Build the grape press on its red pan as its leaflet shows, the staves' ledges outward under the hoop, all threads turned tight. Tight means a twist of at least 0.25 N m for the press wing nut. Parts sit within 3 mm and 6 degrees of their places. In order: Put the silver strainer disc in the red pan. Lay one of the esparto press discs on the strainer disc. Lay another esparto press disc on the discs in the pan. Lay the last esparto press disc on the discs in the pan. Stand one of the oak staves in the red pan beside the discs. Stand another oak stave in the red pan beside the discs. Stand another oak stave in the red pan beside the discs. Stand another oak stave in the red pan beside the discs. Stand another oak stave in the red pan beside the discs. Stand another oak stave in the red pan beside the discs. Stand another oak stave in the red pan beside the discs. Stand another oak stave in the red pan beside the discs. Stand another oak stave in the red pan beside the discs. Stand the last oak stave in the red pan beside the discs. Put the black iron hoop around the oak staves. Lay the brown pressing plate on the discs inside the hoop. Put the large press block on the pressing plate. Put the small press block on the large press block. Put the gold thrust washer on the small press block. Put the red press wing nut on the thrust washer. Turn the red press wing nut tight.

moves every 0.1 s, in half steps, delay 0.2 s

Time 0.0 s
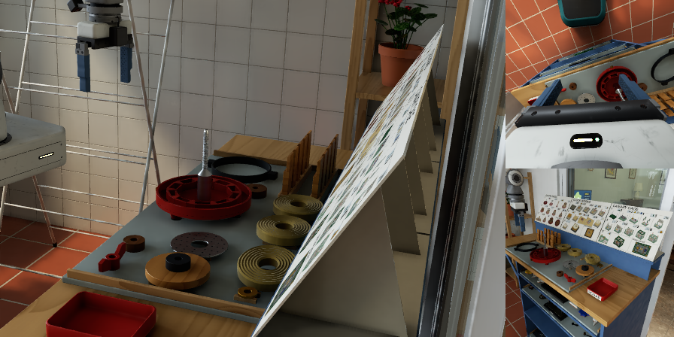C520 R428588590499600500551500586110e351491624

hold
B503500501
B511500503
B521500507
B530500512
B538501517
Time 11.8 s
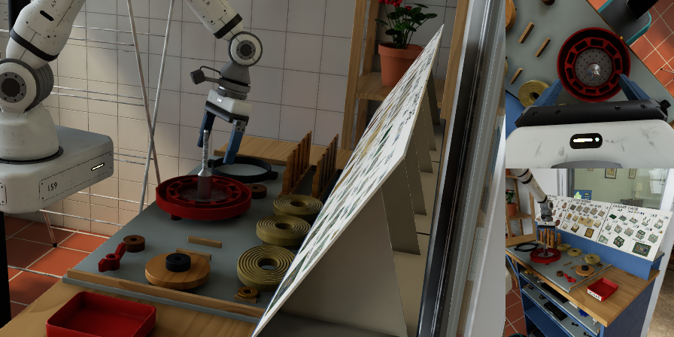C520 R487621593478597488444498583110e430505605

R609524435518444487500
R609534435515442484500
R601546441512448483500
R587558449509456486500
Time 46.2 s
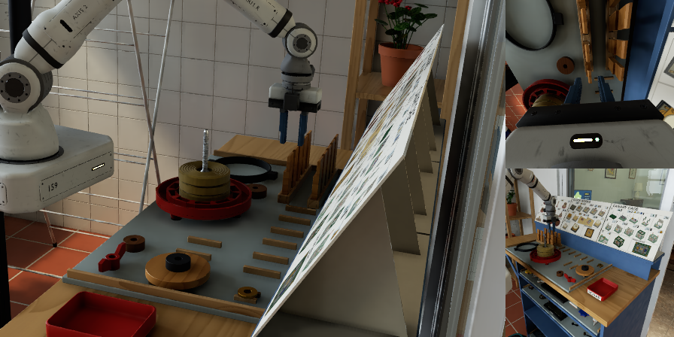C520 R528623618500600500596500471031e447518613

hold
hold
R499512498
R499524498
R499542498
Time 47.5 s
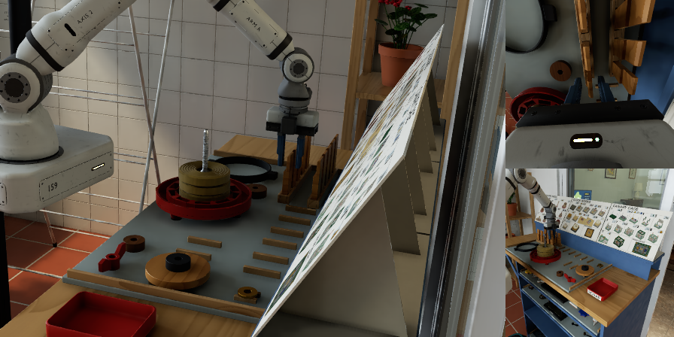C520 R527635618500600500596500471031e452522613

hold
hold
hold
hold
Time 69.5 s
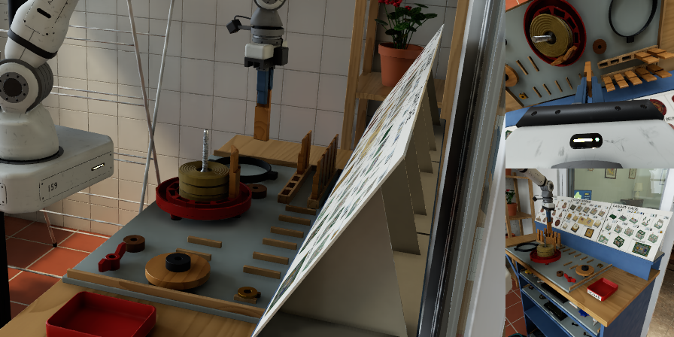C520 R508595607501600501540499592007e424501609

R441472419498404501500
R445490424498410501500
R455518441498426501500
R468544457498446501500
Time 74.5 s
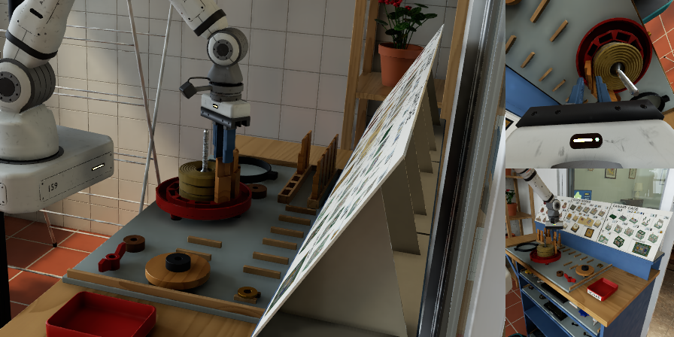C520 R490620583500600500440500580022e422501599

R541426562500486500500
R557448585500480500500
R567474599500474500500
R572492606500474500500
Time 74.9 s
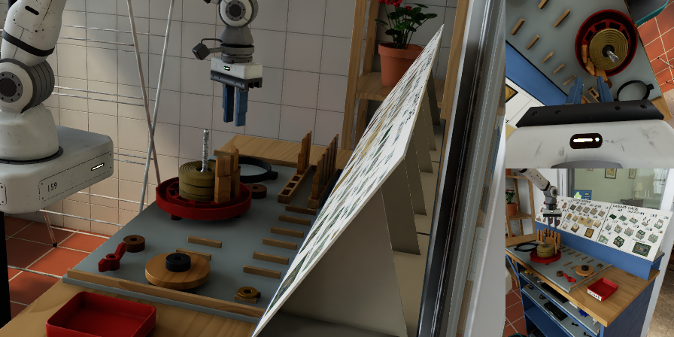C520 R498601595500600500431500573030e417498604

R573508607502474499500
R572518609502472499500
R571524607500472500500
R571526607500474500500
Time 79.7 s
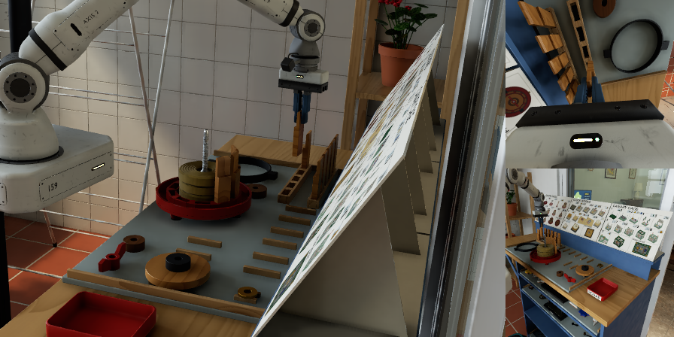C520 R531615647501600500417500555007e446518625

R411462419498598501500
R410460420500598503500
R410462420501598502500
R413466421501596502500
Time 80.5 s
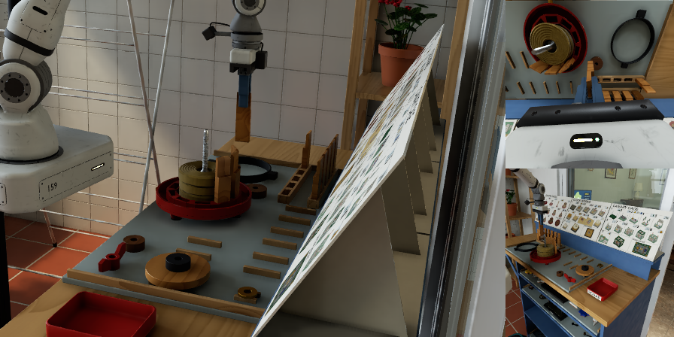C520 R495601615501600501535499594007e413497610

R482566483500520500500
R494576492500508500500
R499566498
R500548500
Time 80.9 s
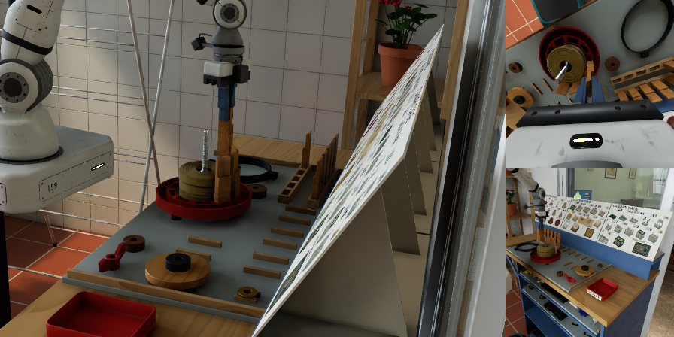C520 R489612609500600500557500582007e416498609

R500530500
R500520500
R500510500
hold
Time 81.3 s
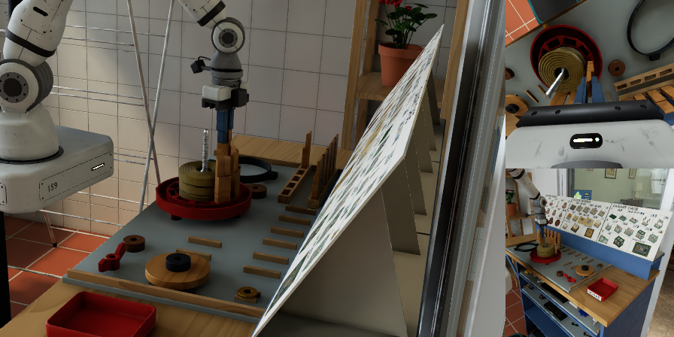C520 R489621609500600500557500582007e420500609

hold
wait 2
R500502500
R500504497
R500508497
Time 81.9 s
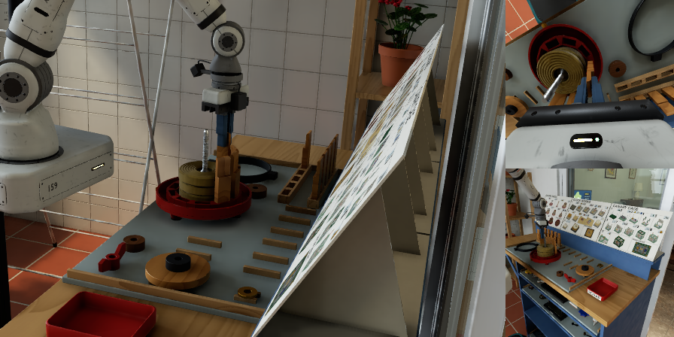C520 R489622609500600500557500582007e421500609

R500510500
R500512500
R500510500
R500510500
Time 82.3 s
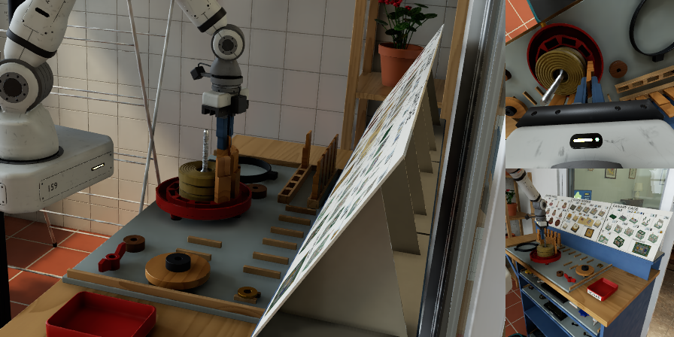C520 R489624609500600500557500582007e422501609

R500510500
R500512500
R500512500
R500510500
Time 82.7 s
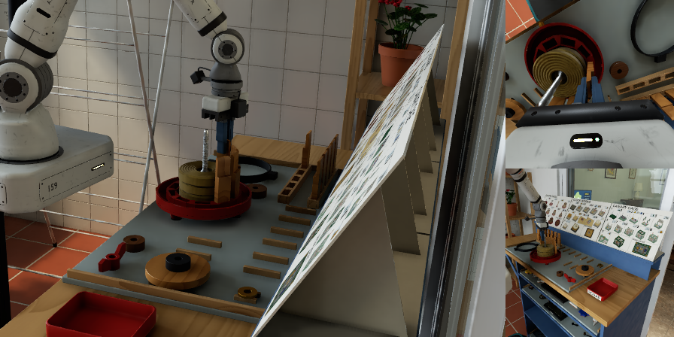C520 R489626609500600500557500582007e424501609

R500508500
R500506500
R500500500
hold
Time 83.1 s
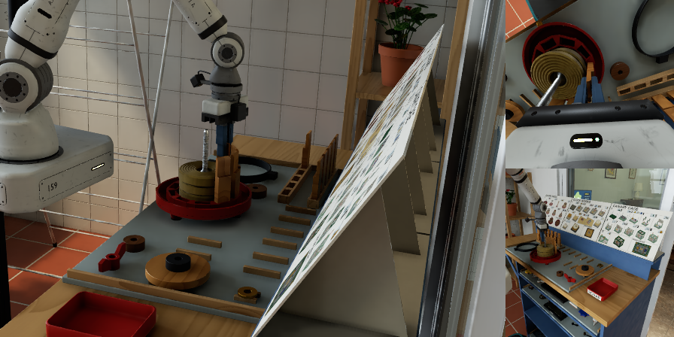C520 R489628609500600500557500582007e425502609

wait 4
R500500500500500500515
hold
hold
hold
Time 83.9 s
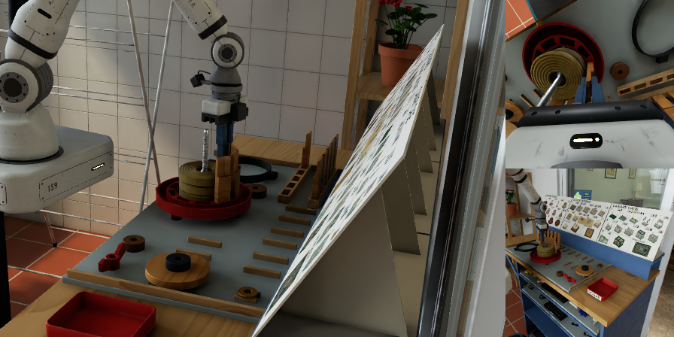C520 R489628609500600500557500582007e425502609

hold
hold
R500494500
R500484500
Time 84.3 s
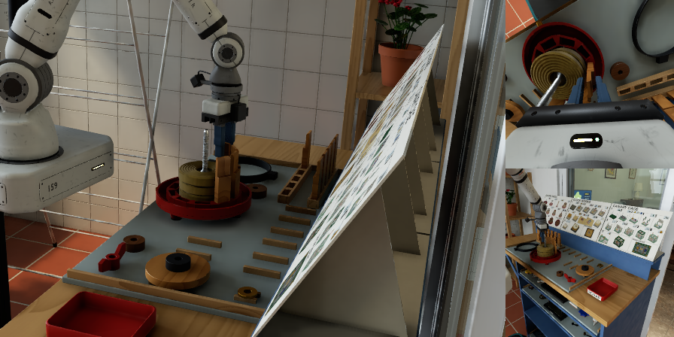C520 R489628609500600500557500582022e425502609

R500466500
R500444500
R504424505500504500500
R511410514500510500500
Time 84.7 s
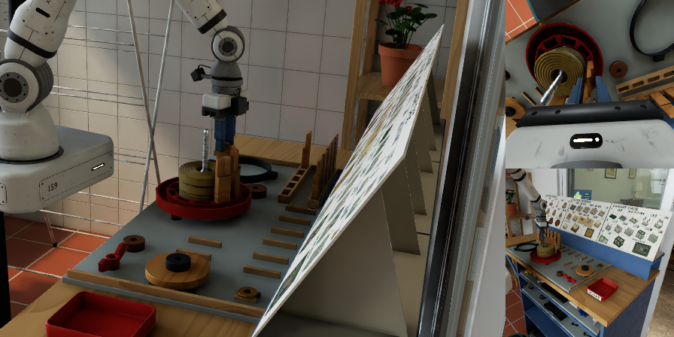C520 R489621609500600500557500582022e420500609

R527412532500518500508
R544426549500530500500
R563450567501542502500
R576474581501552502500
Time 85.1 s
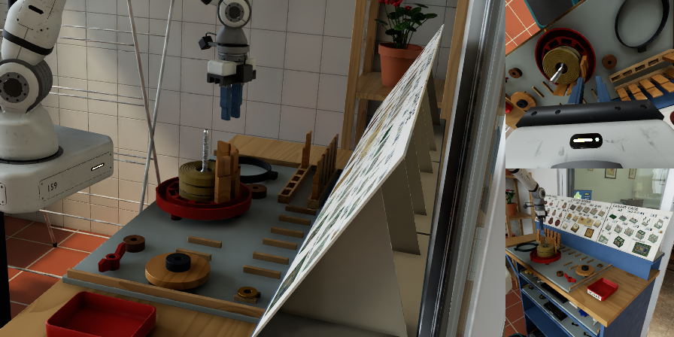C520 R495603615501600500568500574023e415497611

R583496590500556500500
R583510593502558499500
R583520593502558499500
R583526590502556499500
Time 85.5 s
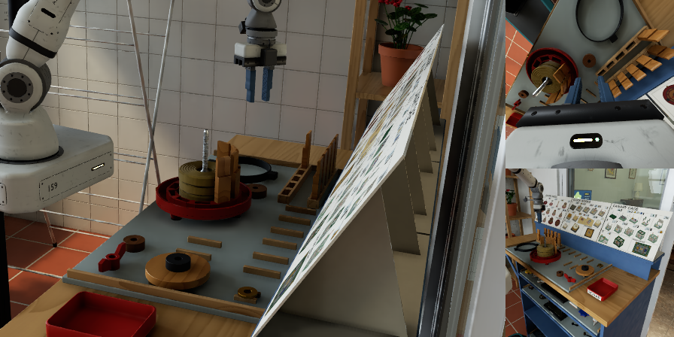C520 R511601633500600499591501542030e428504618

R583530590502556499500
R583532590502556499500
R579536585502554499500
R573548577502550499500
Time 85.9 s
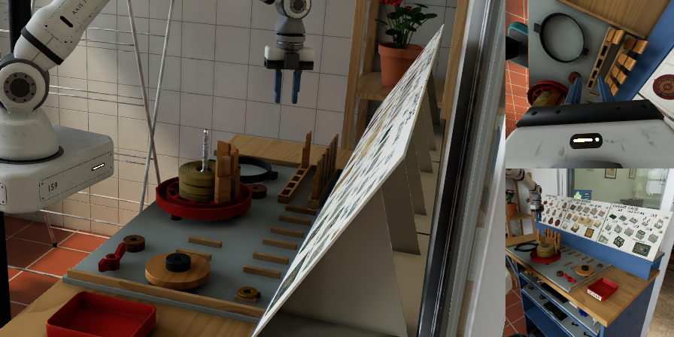C520 R529606651499600499600501503030e444517627

R559558561502540499500
R538564541500528497500
R521556522500516497500
R509540508
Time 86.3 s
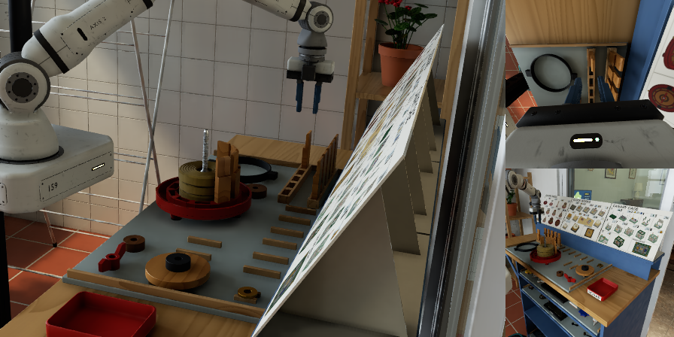C520 R541618664499600499596501473030e457533636

R502522503
R500510500
hold
hold
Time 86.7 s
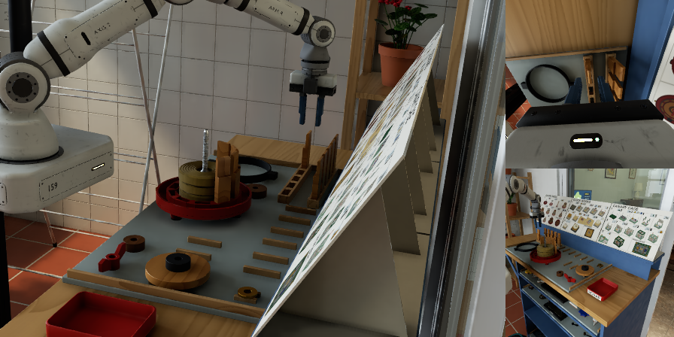C520 R542623666500600500596500471030e458536637

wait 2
R500510500
R499522498
R499540498
R499550498
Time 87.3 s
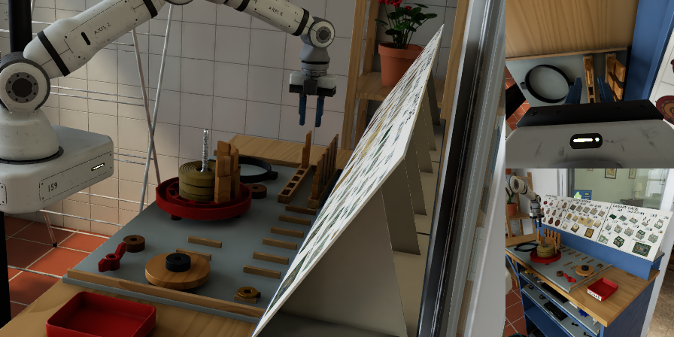C520 R542624665500600500596500471030e458536637

R500546500
R500532500
hold
hold
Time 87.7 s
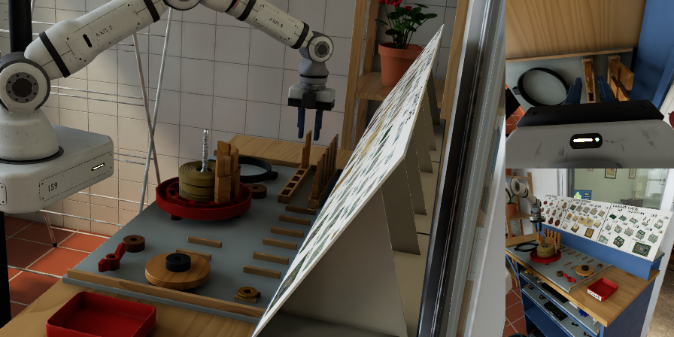C520 R542633665500600500596500471030e460539637

R500498500
R500500500500500500470
hold
hold
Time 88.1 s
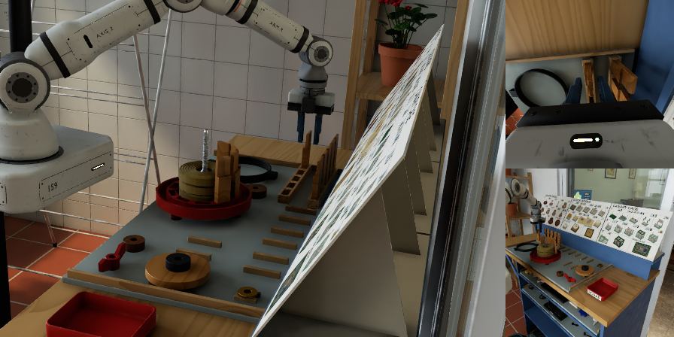C520 R542635665500600500596500471030e461540637

hold
hold
R500500500
hold
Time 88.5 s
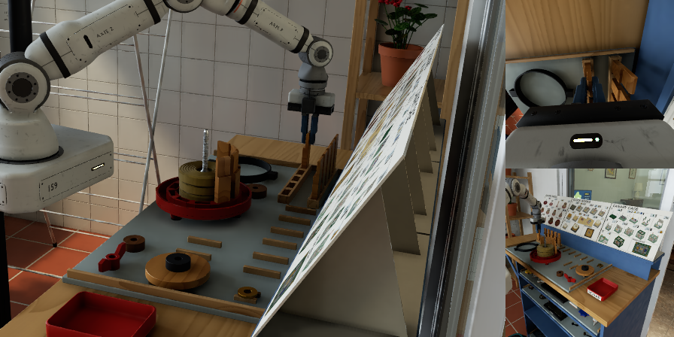C520 R542635665500600500596500471008e461540637

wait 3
R500502500
hold
hold
R500490500
R500474500
R499448498500498500500
R494430495500496500500
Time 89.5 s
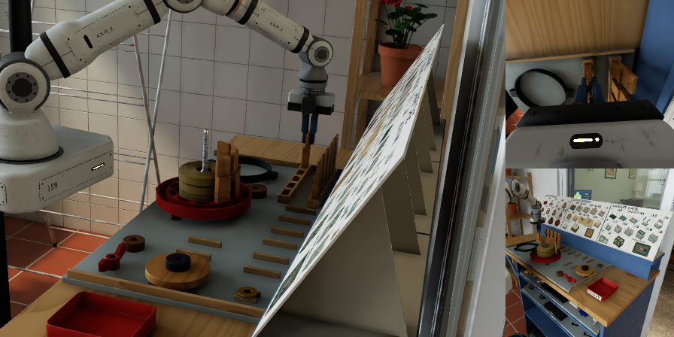C520 R542634665500600500596500471007e460539637

R482424476500486500500
R468426454500472500500
R450436427500456500500
R436446408498444501500
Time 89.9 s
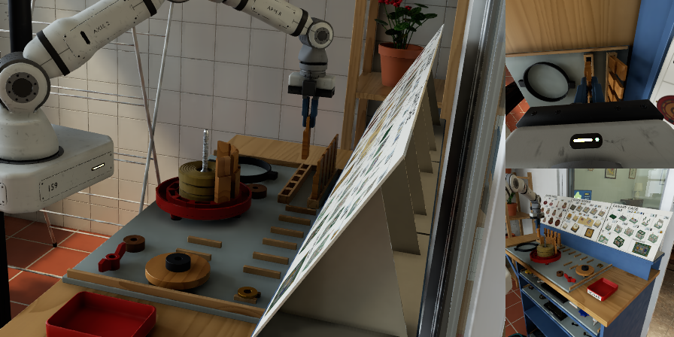C520 R540622663500600500597500475007e457533635

R427454400498438501500
R425456397498436501500
R426458395498434501500
R426458395498434501500
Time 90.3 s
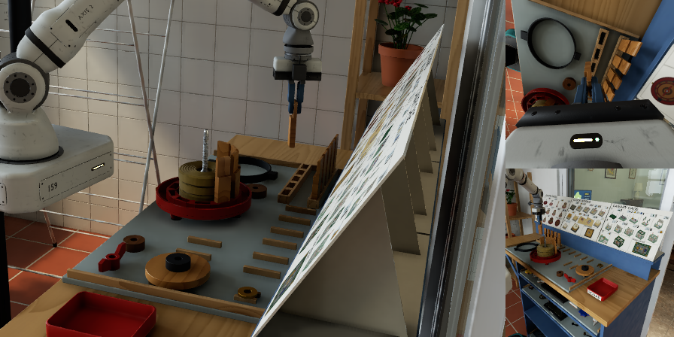C520 R526609643501600500598499518007e440513622

R426458395498436501500
R425456394498436501500
R425456394498434501500
R425458394497434502500
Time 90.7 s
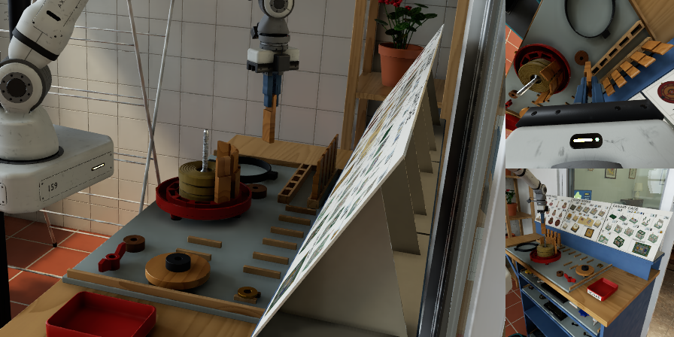C520 R511600622501600500579499561007e424502612

R425458394497434502500
R428460394498434501500
R429472396498436501500
R431488402498440501500
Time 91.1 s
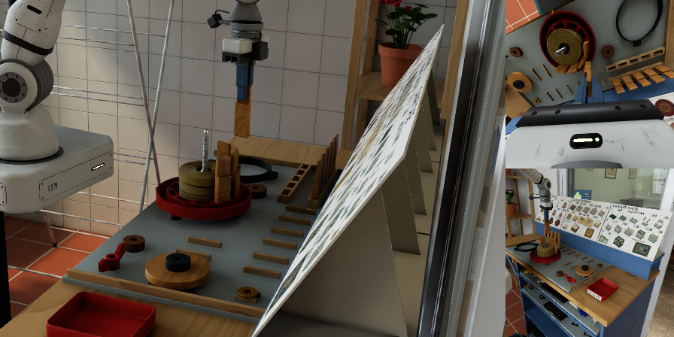C520 R495592600501600501543499590007e408495606

R445514421497452502500
R460542440497464502500
R479574466498478501500
R491598484500490500500
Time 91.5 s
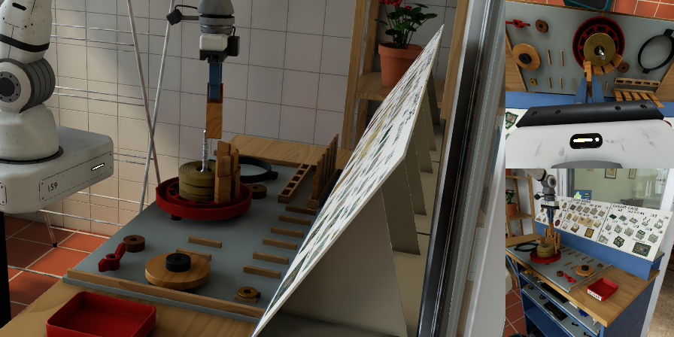C520 R483590584501600501508499600007e400493603

R498606494
R499598498
R500576500
R500552500
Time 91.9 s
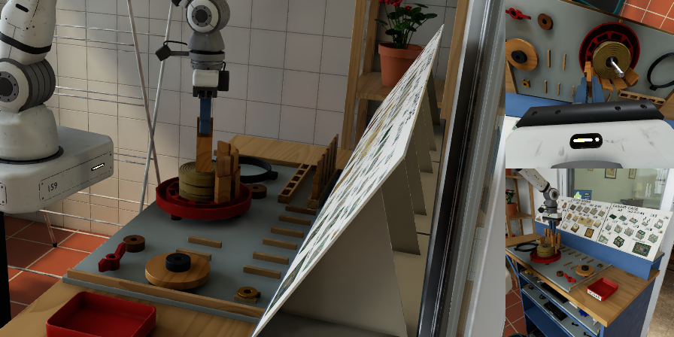C520 R480611579500600500498500600007e411496599

R501532502
R500520500
R500510500
hold
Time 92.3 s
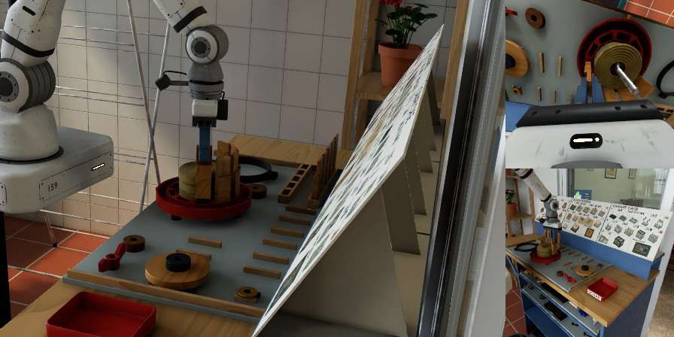C520 R480622579500600500498500600007e416498598

hold
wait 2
R498500501
R497502502
R498506504
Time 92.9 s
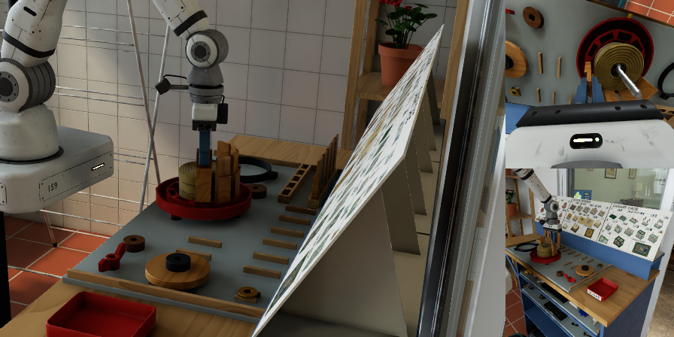C520 R480622579500600500498500600007e416499598

R500510503
R500510500
R500510500
R500510500
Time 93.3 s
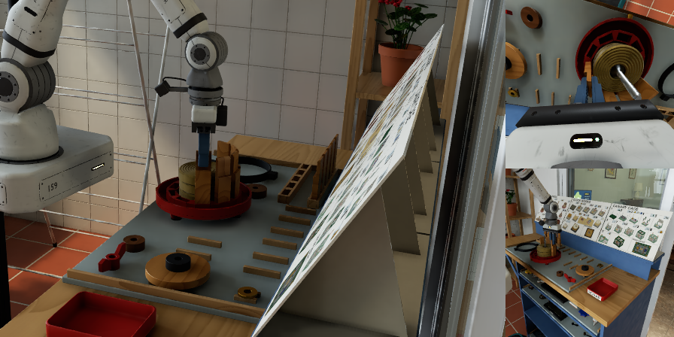C520 R480624579500600500498500600007e417499598

R500510500
R500510500
R500510500
R500510500
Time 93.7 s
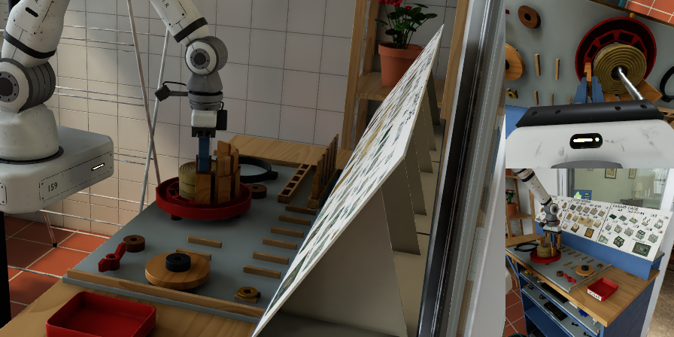C520 R480626579500600500498500600007e419500597

R500510500
R500500500
hold
hold
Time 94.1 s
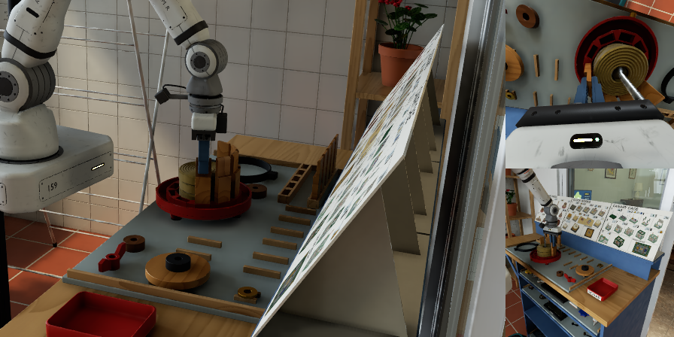C520 R480627579500600500498500600007e419500597

hold
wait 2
R500500500500500500515
hold
hold
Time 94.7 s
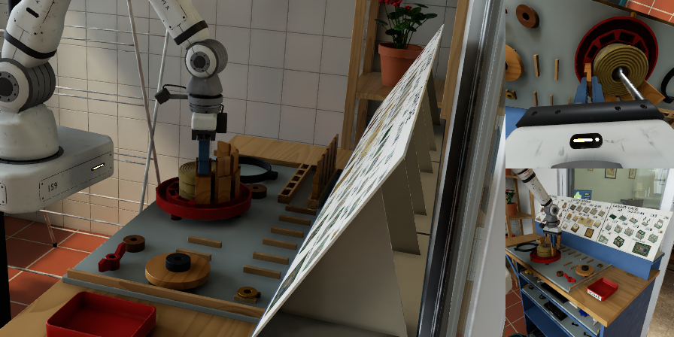C520 R480627579500600500498500600007e419500597

hold
hold
R499492498
R499480498
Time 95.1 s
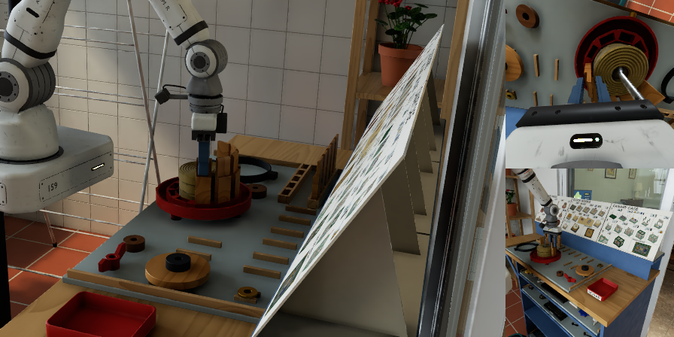C520 R480627579500600500498500600022e419500597

R500456500
R500432503
R509418506500494500500
R522416513500486500508
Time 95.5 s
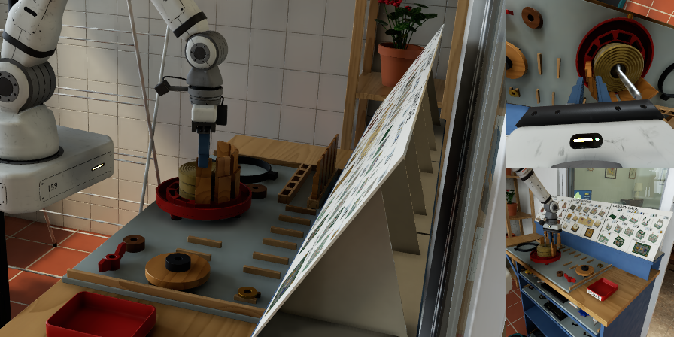C520 R480619579500600500498500600022e414498599

R550430527500472500500
R576450541498458501500
R598476551498444501500
R610498557500438500500
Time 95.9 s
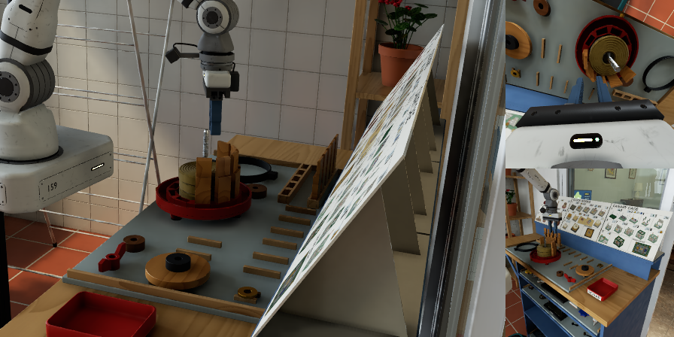C520 R487605583501600500484500599028e410496601

R616512561500436500500
R617518562500434500500
R617522562500434500500
R616522561502434499500
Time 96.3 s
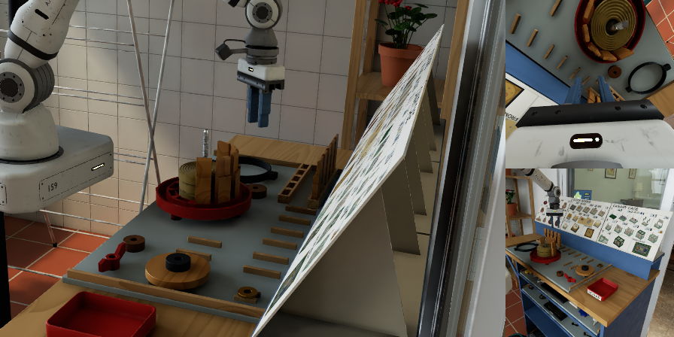C520 R510605595500600500443500582030e425502603

R610528557502438499500
R604538555502442499500
R582554543499454498500
R557564530500468497500
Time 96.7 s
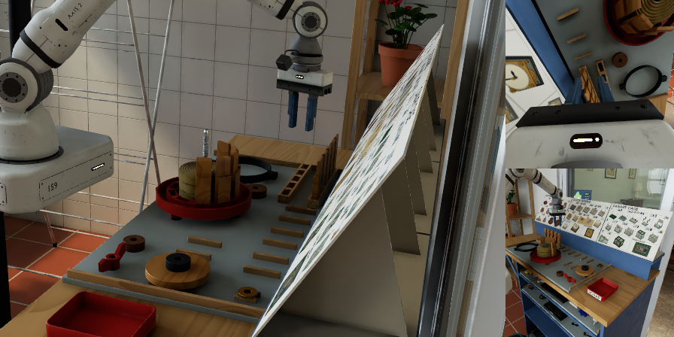C520 R536611608499600500410499543030e449520609

R528556514500484497500
R511540504
R503520500
R500508500500500500500
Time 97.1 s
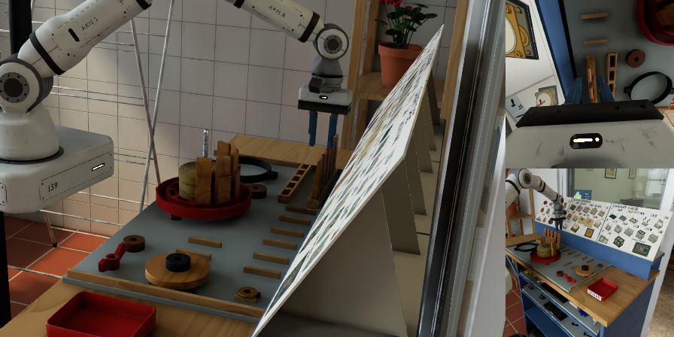C520 R544621612500600500404500529030e457528611

hold
hold
hold
R500510500
R500524500
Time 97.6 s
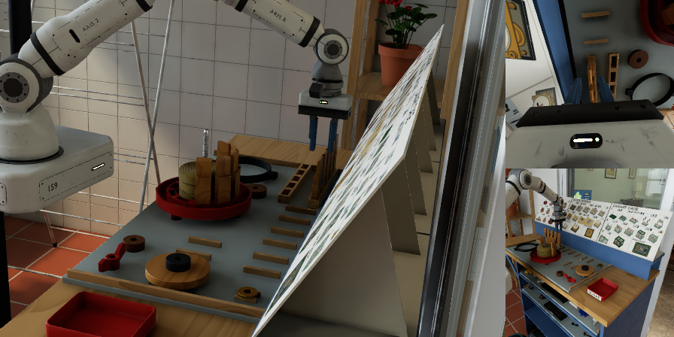C520 R544623612500600500404500529030e458529611

R500542500
R500550500
R500546500
R500532500
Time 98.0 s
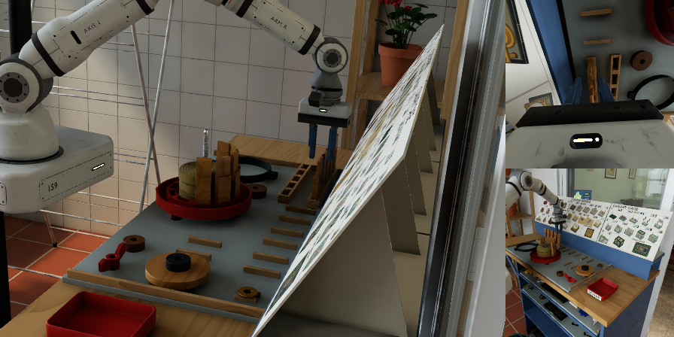C520 R544631612500600500404500529030e460532611

R500514500
hold
hold
R500500500500500500470
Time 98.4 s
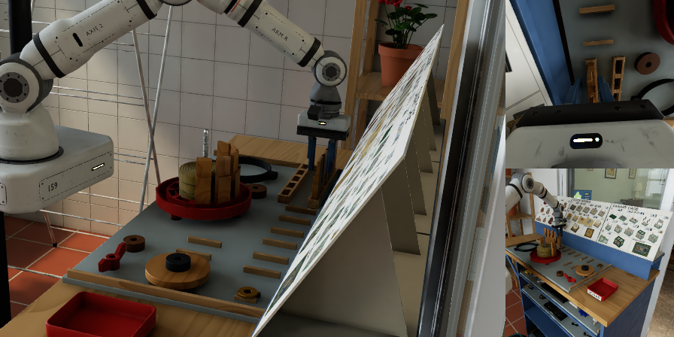C520 R544635612500600500404500529030e462534611

hold
hold
hold
hold
hold
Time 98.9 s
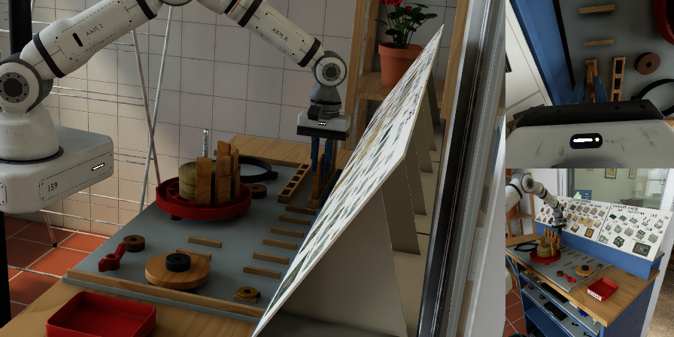C520 R544635612500600500404500529008e462534611

hold
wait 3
R500488500
R500476500
R498452501
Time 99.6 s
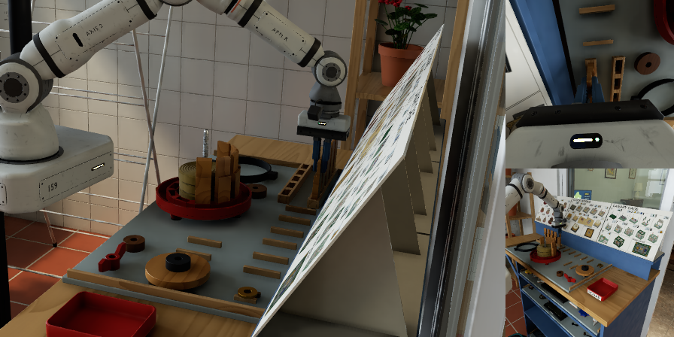C520 R544635612500600500404500529007e461534611

R494434499
R477420500500512500500
R454418499500524500500
R427420500500540500500
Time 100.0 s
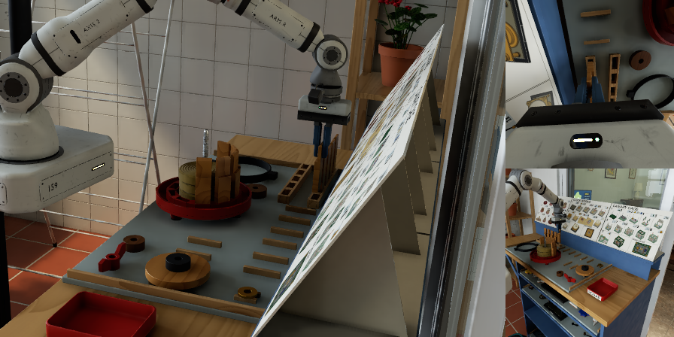C520 R544624612500600500404500530007e459530611

R404426499500552500500
R392432499501560502500
R388436497501562502500
R388438497501562502500
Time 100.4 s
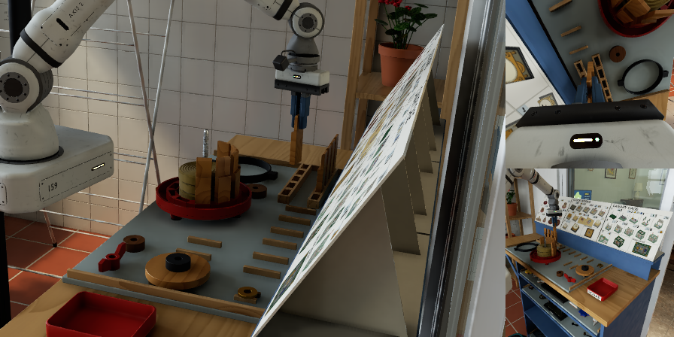C520 R524607612501600500422501562007e439511610

R386438498501562502500
R384442499501564502500
R387450500501564502500
R396468498501558502500
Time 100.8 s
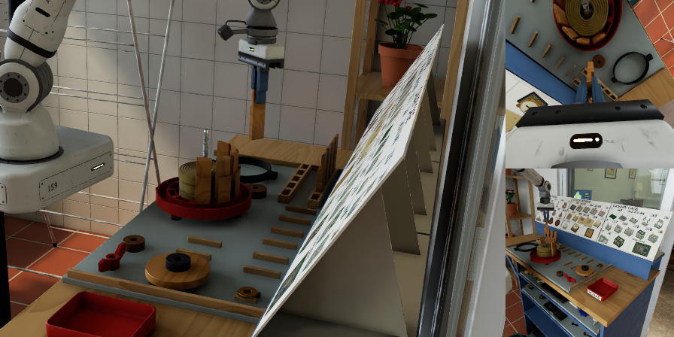C520 R504596612501600500451500587007e422500610

R409488499501550502500
R432518499501538502500
R454546499500526503500
R478578501498514501500
